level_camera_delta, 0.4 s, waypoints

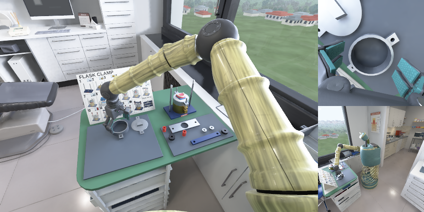R -228 608 557, 0 100 0, -59 0 -81, 112. Base. Head -5 40. Camera 656, 0 64 76, 100 0 0

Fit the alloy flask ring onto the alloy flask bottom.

R500527500500500500500 B500500500 E499500
